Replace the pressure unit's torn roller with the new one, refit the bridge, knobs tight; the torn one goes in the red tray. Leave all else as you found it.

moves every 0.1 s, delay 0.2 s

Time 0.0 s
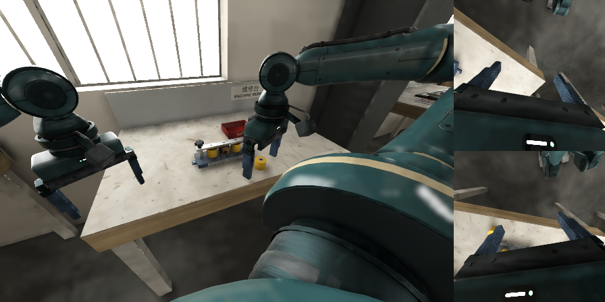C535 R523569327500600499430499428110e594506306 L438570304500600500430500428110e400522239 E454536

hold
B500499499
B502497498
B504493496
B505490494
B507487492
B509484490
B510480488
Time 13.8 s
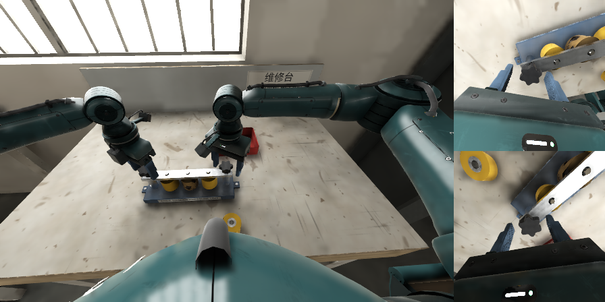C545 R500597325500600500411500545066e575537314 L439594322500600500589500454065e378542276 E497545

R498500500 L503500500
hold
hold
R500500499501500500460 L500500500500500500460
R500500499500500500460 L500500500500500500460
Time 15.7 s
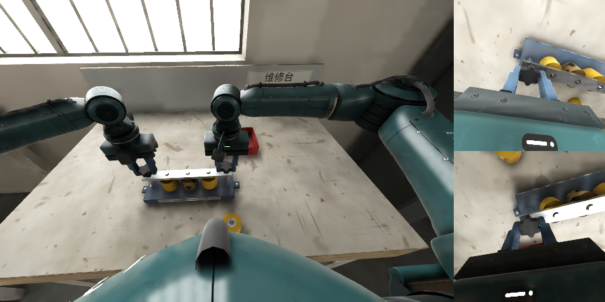C545 R500597324501600499403500477037e574537314 L440595322500600501595500532036e379543277 E497545

R500500501502449502500e504499499 L501500500499443500500
R501500501501449502500 L501500500499442500500e500497501
R501500500501450502500 L501500500499444500500
R501500500501449502500 L501500500499443500500
R501500500500449502500 L501500500499442500500
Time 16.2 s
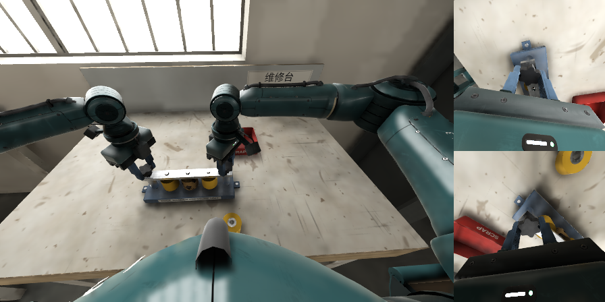C545 R500596324501600500463500407037e574537314 L440594322500600501518499598036e379542277 E497545

R501500501500449502500e501502500 L501500500499442500500
R501500501500449502500 L501500500499443500500
R501500501500449502500 L501500500499443500500
R501500501501450502500e503501499 L501500500499443500500
R501500501501450501500 L501500500499443500500e500500501
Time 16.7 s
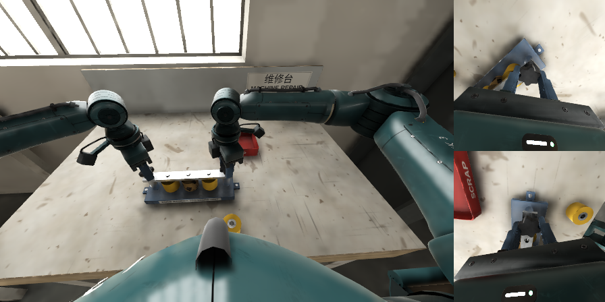C545 R500598324500600499556499417037e574541314 L440596322500600501421499561036e379544277 E497545

R501500501501449501500 L500500500499443499500
R501500501501450502500 L500500500499443499500
R501500501501450502500e504499499 L500500500499443499500
R501499501501449502500 L500499500499442499500
R501499501501449502500 L500499500499443499500e500497500
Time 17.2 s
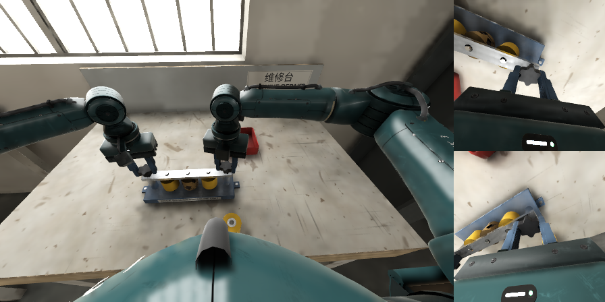C545 R500596324501600499600499498037e574539314 L440594322500600501409500459036e379542277 E497545

R501498501501449503500 L500498500499443499500
R500498501501450503500 L500497500499443500500
R500497501501454503500 L500497500499447500500
R501497501500471502500 L500497500500467500500
R501497501500490502500
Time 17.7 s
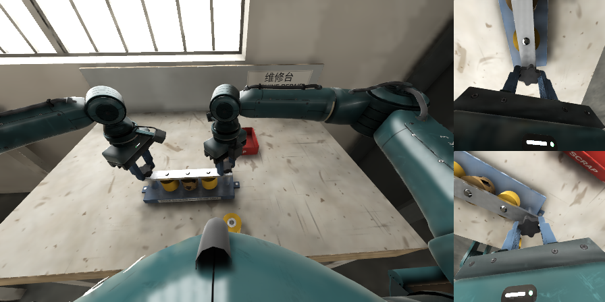C545 R500596324501600500560499580037e574540314 L440594322500600500492500400036e379542277 E497545

Re504496499
hold
hold
R500500500500500500500 L500500500500500500500
hold
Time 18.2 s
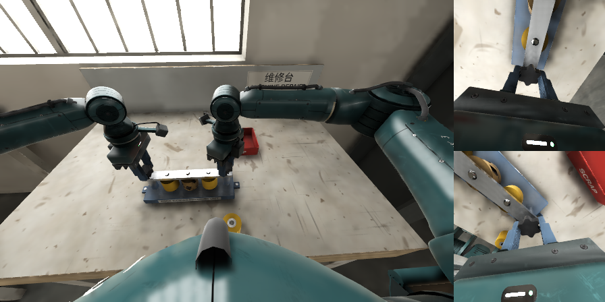C545 R500597324501600500552499585037e574540314 L440595322500600500502500400036e379543277 E497545

hold
hold
R501500500500500500512 L501500500500500500512
hold
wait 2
R499500500500502501500 L500500499500502500500
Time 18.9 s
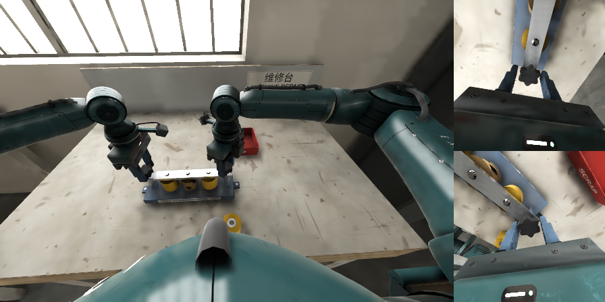C545 R500597324501600500552499586049e574540314 L440595322500600501502501400048e379543277 E497545

R499499500500521501500 L499499500500520500500
R500498500499545501500 L499498500500543499500
R500498501499556500500 L499498500500556499500
R500499500499558499500e500496500 L500499500500558500500e499497500
R500500500499559499500 L500500500500559500500
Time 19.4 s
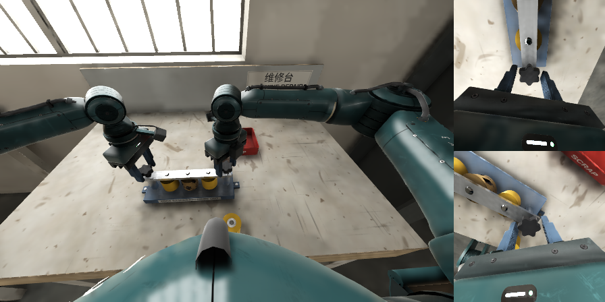C545 R500596324499600500584501555049e575540314 L440594322501600500460501409048e378543277 E497545

R500500500499559499500 L500500500500559500500
R500501500499558500500 L500501500500558500500
R500501500499558500500e499498500 L500501500500559500500
R500500500499558499500 L500500500500558500500
R500500500499559499500 L500500500500559499500e500498500
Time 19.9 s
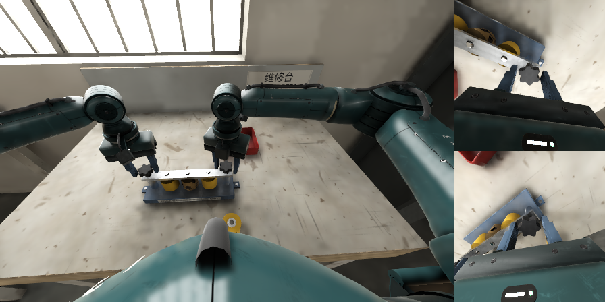C545 R500596324499600500586500449049e575539314 L440594322500600500400500496048e379543277 E497545

R500500500499560499500 L500500500500559499500
R500500500499559499500e500498500 L500500500501558500500
R500501500499559499500 L500501500501559500500
R500501500499558499500e499496500 L500500500500559500500
R500500500499559500500 L500500500500559500500
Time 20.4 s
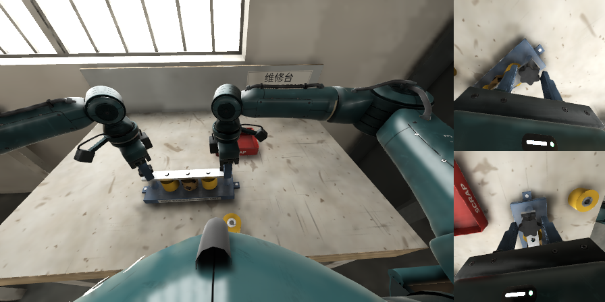C545 R499596324500600500491500400049e575538314 L440594322500600500453500588048e379543277 E497545

R500499500499559500500 L500500500500559499500e500498500
R500500500499558499500 L500501500500558499500
R500501500499559499500 L500500500501559500500
R500501500499559500500e499498500 L500500500501559500500
R500500500499559500500 L500500500500559500500
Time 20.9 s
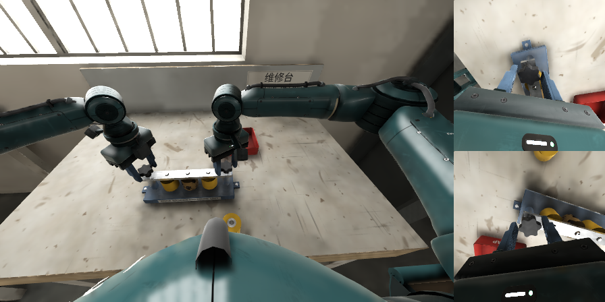C545 R500596324500600500407500464049e574537314 L440594322500600500559500581048e379543277 E497545

R500500500499558499500 L500501500500558500500e501498501
R500501500499558499500 L500501500500558499500
R500500500499553499500 L500500500500553499500
R500500499499545500460e499498500 L500500500500544500460
R500500500500528500460 L500500500501527500460
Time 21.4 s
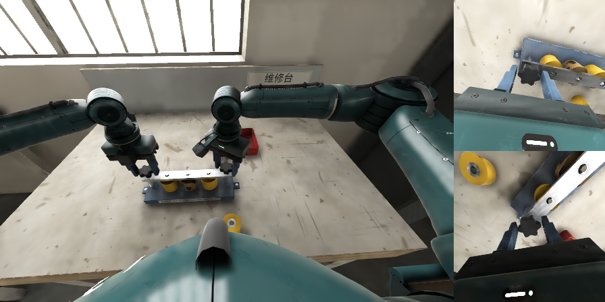C545 R500597324500600500426500567049e574537314 L440595322500600500599500484048e379544277 E497545

R500500500500511500460 L500500500500510500460
R500500500500502500462 L500500500500501500490
R500500500500498500500 L500500500500498500490
R500500500500480500500 L500500500500480500490
R500500500501457501500 L500500500500457500500
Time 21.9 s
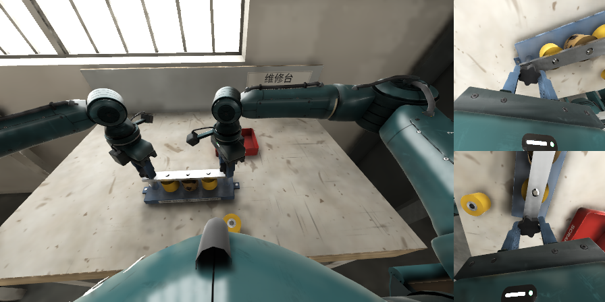C545 R500598324500600500453500588037e575537314 L440595322500600500588500453037e379544277 E497545

R500500500501446501500e500500500 L500500500500446500500e500499501
R500500500501444501500 L500500500500444500500
R500500500501443502500 L500500500499443500500
R500500500501443502500 L500500500499443500500e501498501
R500500500501443502500 L500500500499443500500
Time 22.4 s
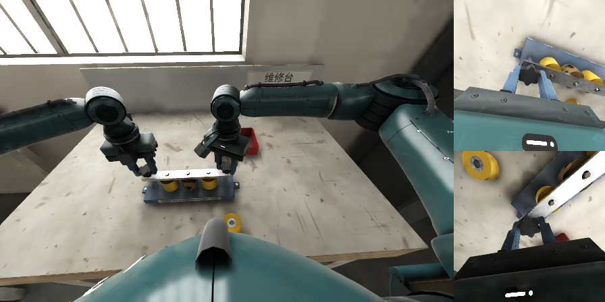C545 R500597324501600499402501522037e574537314 L440594322500600500593500536037e379544277 E497545

R500500500501442503500e505502499 L500500500499443501500
R500500500501442503500 L500500500499443501500
R501500500501443503500 L500500500499443500500
R501500500500442502500e504501499 L500500500499442500500e500497500
R501500500500443502500 L500500500499443500500
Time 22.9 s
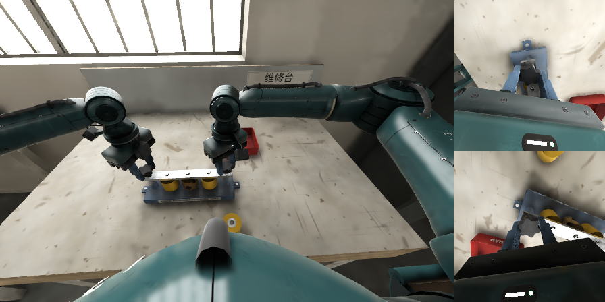C545 R499597324501600500436501423037e574538314 L440595322500600501512499599037e379544277 E497545

R501500500500443502500 L500500500498443500500
R501500500501443501500e501502500 L500500500498443500500
R501500501501443501500 L500500500499442500500
R501500501501443502500 L500500500499443500500
R501500501501442502500e503500499 L500500500499443500500
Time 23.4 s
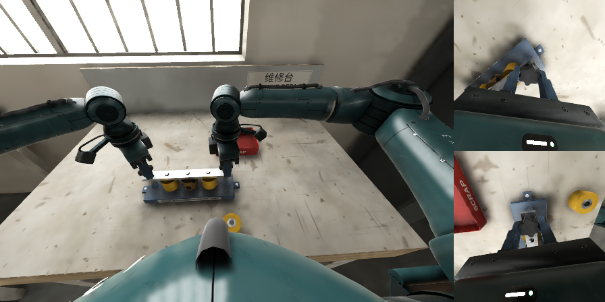C545 R499598324501600500538499407037e574540314 L440596322500600501417499556037e379544277 E497545

R501500501501444502500 L500500500499444500500e498499499
R501499501501443502500 L500500500499443500500
R501499501501443502500 L500499500499443500500
R500498501501443503500e504498499 L500499500499443500500
R500498501501442503500 L500498500499442500500
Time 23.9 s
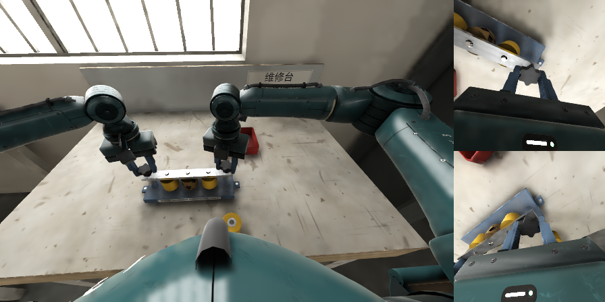C545 R500596324501600499600499491037e574539314 L440594322500600500412500453037e379542277 E497545

R500497501501442503500 L500497500499442500500
R500497501501445503500 L500497500499445500500
R500497501501462503500 L500497500499462500500
R500497501500485502500 L500497500499485500500e500494501
hold
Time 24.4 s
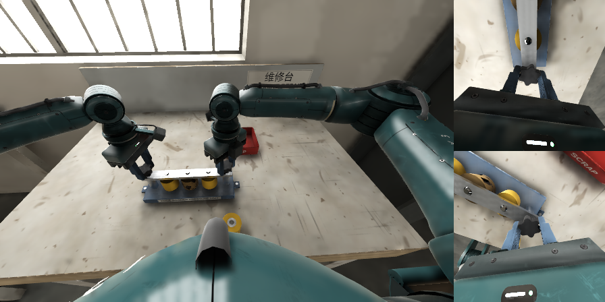C545 R500596324502600500558499582037e574540314 L440594322500600501496501400037e379543277 E497545

hold
R500500500500500500500 L500500500500500500500
hold
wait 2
R500500500500500500512 L500500500500500500512
hold
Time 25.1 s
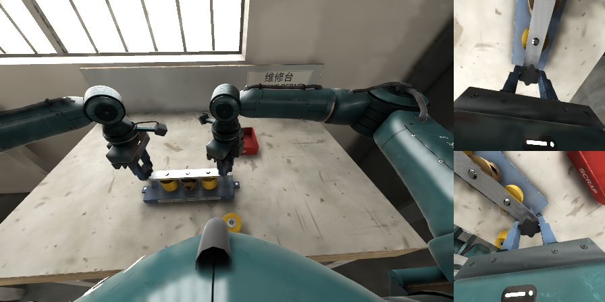C545 R500596324501600500552499585037e574540314 L440594322500600501502501400037e378542277 E497545

hold
hold
hold
R500499500500517501500 L500499500499516500500
R500498501499541501500 L500498500499540500500
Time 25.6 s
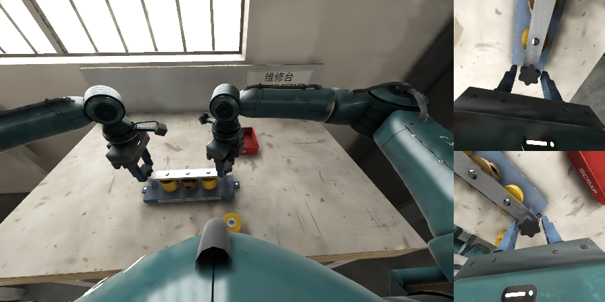C545 R500596324501600500552499586049e574540314 L440594322500600501502501400049e378542277 E497545

R500498501499554501500 L500498500500554500500
R500499500499558500500e500498500 L500500499500559500500e499499500
R500500500499559499500 L500500499500559499500
R500500500499559499500 L500500500500559499500
R500500500499560499500e499496500 L500501500500560500500
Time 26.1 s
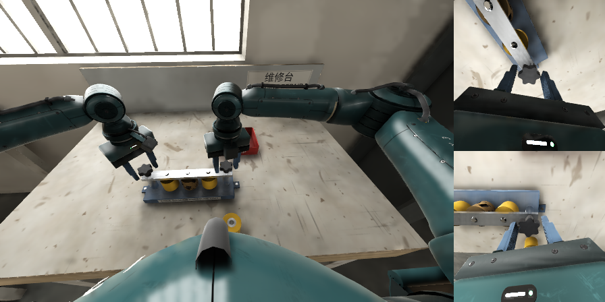C545 R499595324500600499600500507049e575540314 L440593322500600500420500440049e379542277 E497545

R500500500499559499500 L500501500501559500500e500498500
R500500500499559499500 L500500500501559499500
R500500500499559499500 L500500500500559500500
R500501500499558499500 L500501500500558500500
R500501500500559500500 L500500501500559500500e499498500
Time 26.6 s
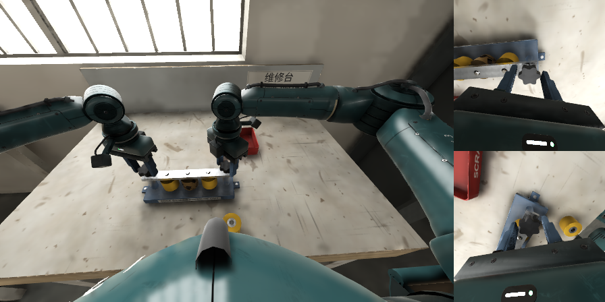C545 R500596324500600499549499413049e575539314 L440594322500600500411500546049e379543277 E497545

R500500500500558500500 L499500500500558500500
R500500500499558499500e499495500 L500500500500558500500
R500500500498559499500 L500500500500559499500
R500500500499559499500 L500500500500559499500
R500501500499559500500 L500501500501559500500e500499500
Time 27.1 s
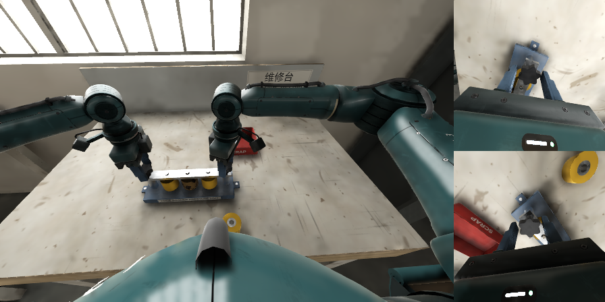C545 R500596324500600500443500418049e575538314 L440593322500600500503500600049e379542277 E497545

R500501500499558500500 L500500500501558500500
R500500500499558499500 L500500500500558500500
R500500500499559499500e499496500 L500501500500559499500
R500500500499558499500 L500500500500558499500
R500500500499558500500 L500500500500558500500e499497500
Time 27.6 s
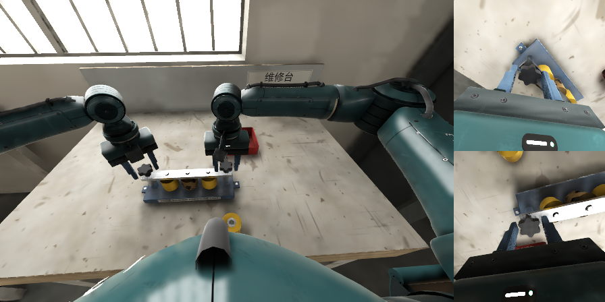C545 R500596324500600500401500515049e574537314 L440594322500600500591500541049e379543277 E497545

R500500500499554500500 L500500500501554500500
R500500500499547500460 L500500500501548499460
R499500500500532500460e499496500 L500500500500533500460
R500500500500514500460 L500500500500514500460
R500500500500503500490 L500500500500503500462
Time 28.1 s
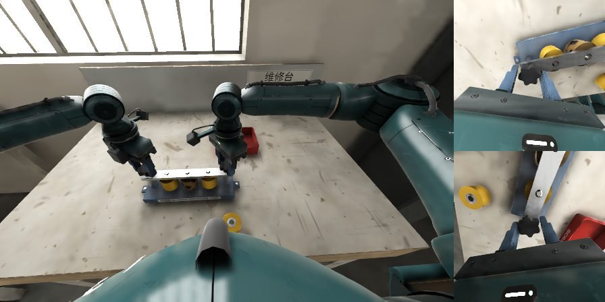C545 R500596324500600500451500587038e575536314 L439594322500600500588500452038e379542277 E497545

R500500500500500500490
R500500500500485500490 L500500500500484500500
R500500500501461500500 L500500500500461500500
R500500500501446501500 L500500500500447500500
R500500500501443501500e500500500 L500500500500443500500e500498500
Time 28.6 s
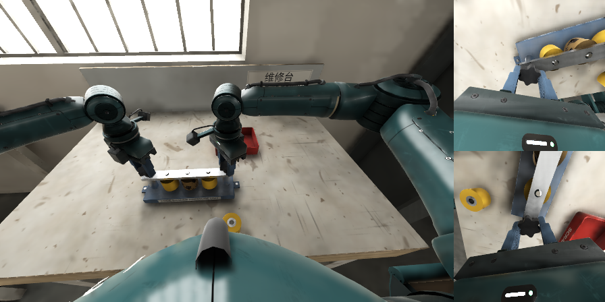C545 R500596324500600499432500573037e575537314 L440594322500600500597500475037e379543277 E497545

R500500500501443501500 L500500500499442500500
R500500500501443502500 L500500500499442500500
R500500500501443502500 L500500500499443501500
R500500500501443502500e504502499 L500500500499443501500e499498499
R500500500501442502500 L500500500499442500500
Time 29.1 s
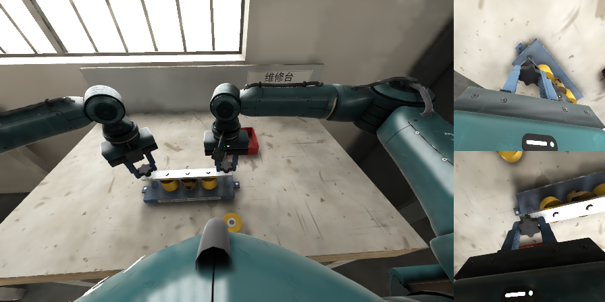C545 R500596324501600500404501473037e574538314 L440594322500600501566499575037e379543277 E497545

R501500500500442502500 L500500500499442500500
R501500500500443501500e503499499 L500500500499443500500
R501500500500443501500 L500500500499443500500e500497501
R501500500501444501500 L500500500498443500500
R501500500501442501500 L500500500498442500500
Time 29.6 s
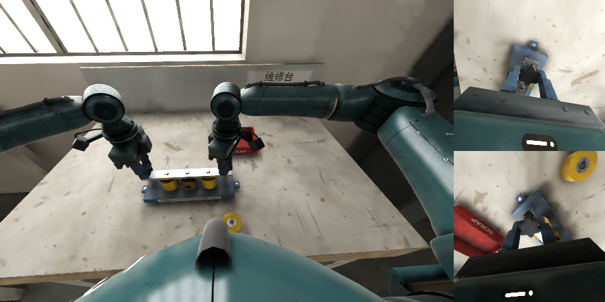C545 R499595324500600500480500402037e574537314 L440593322500600501464499593037e379542277 E497545

R501500501501442501500 L500500499499443500500
R501500501501442501500 L500500499499442500500
R501500501501444502500e502499500 L500500499499443500500e499498501
R501500501502444502500 L500500499499443500500
R501500501502443502500 L500500499499443500500
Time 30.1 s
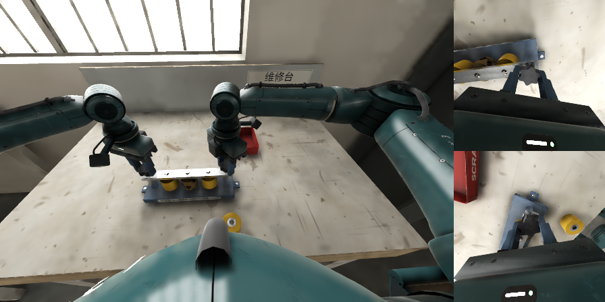C545 R499596324501600499578499438037e574539314 L440594322500600501401500510037e379542277 E497545

R501499501501443502500 L500499499499443500500
R501499501501443502500e503500499 L500499499499443500500e499498499
R500498501501442503500 L500498499499442500500
R500498501501442503500 L500498500499442500500
R500497501501442503500e504500499 L500497500499442500500
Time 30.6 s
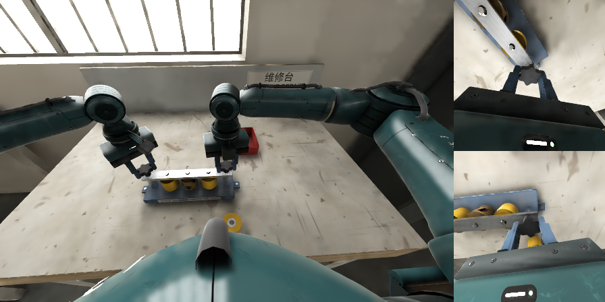C545 R500596324501600500592499540037e574539314 L440594322500600500444500417037e379542277 E497545

R500497501500458502500 L500497500499458500500
R500497501500482502500 L500497500499481500500
hold
hold
R500500500500500500500 L500500500500500500500
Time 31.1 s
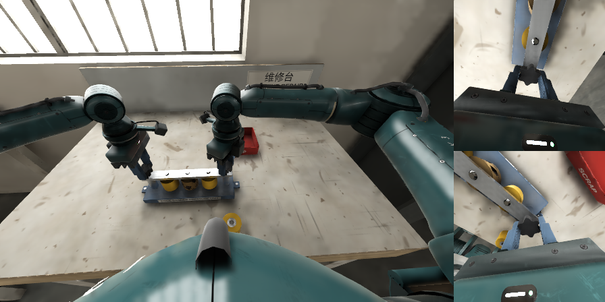C545 R500596324501600500552499585037e574540314 L439594322500600501502501400037e379543277 E497545

hold
hold
hold
R500500500500500500512 L500500500500500500512
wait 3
R500500500500503500500 L500500500500503500500
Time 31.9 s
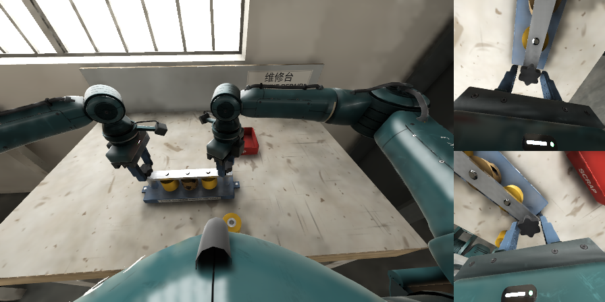C545 R500596324501600500552500585049e574540314 L439594322500600501503501400049e379543277 E497545

R500499500499523501500 L500499500500523500500
R500498501499546501500 L500498500500546499500
R500498501499557500500 L501498500500557499500
R500499500499559499500e500495500 L500499500500559500500e500497501
R500500500499559499500 L500500500500559500500
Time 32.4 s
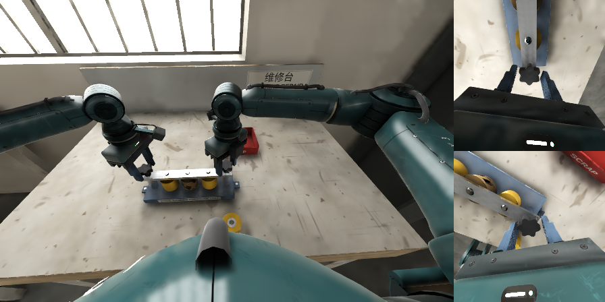C545 R499595324499600500585501553049e575541314 L439593322501600500457501409049e378543277 E497545

R500500500499558499500 L500500500500558500500
R500501500499559499500 L500501500500559500500
R500501500499559499500 L500501500500559500500
R500500500499559499500e500497500 L500500500500559499500e501498501
R500500500499558500500 L500500500500558499500
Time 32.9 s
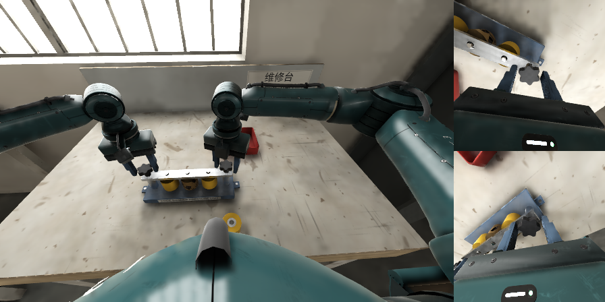C545 R500595324500600500585500447049e575540314 L440593322500600500400500499049e379543277 E497545

R500500500499559500500 L500500500501558500500
R500501500499559499500e499496500 L500501500501559500500
R500500500499559499500 L500500500500560500500
R499500500499559499500 L500500500500560499500e500498500
R500500500499558499500 L500500500500558499500
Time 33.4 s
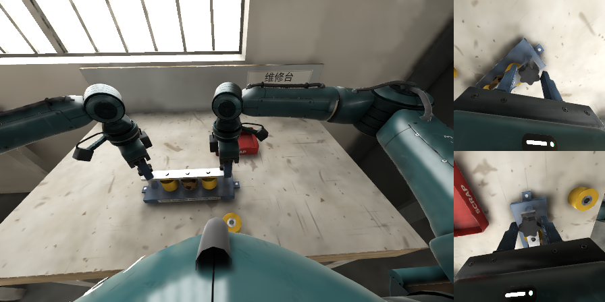C545 R500595324500600500489500401049e575538314 L440593322500600500456500590049e379543277 E497545

R500500500499558499500 L500501500500558500500
R500500500499558500500 L500501500501558500500
R500500500499559500500e501497500 L500500500501558499500e499498500
R500500500499560499500 L500500499500559500500
R500500500499558499500 L500500500500559500500
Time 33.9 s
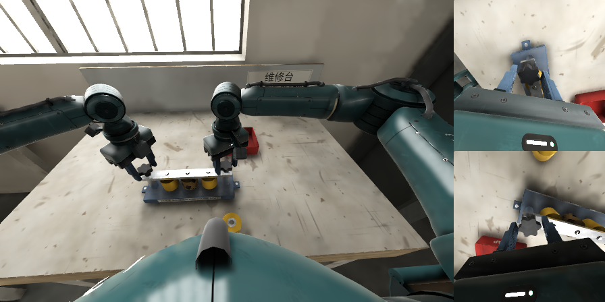C545 R499595324500600500406499466049e575537314 L440593322500600500561500579049e379543277 E497545

R500501500499559499500 L500501500500560499500
R500501500499559500500e500497500 L500501500500559499500e499499500
R500500500499553500500 L500500500501552500500
R500500500500545500460 L500499500501544500460
R500500500500528499460 L500500500500527500460
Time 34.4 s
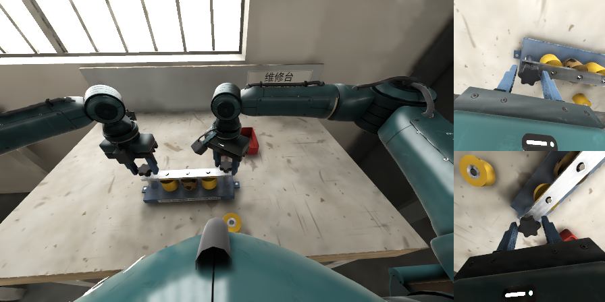C545 R500596324500600500428500569049e575537314 L440594322500600500598500481049e379543277 E497545

R500500500500510500460 L500500500500510500460
R500500500500502500462 L500500500500502500490
R500500500500497500500 L500500500500497500490
R500500500500477501500 L500500500500477500490
R500500500500455501500e500500500 L500500500500455500500e500498500
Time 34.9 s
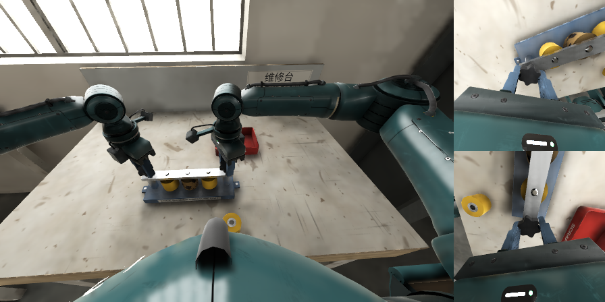C545 R500596324500600500456500590037e575537314 L440594322500600500586500450037e379543277 E497545

R500500500501445501500 L500500500500445500500
R500500500501444501500 L500500500500444500500
R500500500501443501500 L500500500499443500500
R500500500501442502500e502501500 L500500500499442500500e499498501
R500500500501442502500 L500500500499442501500
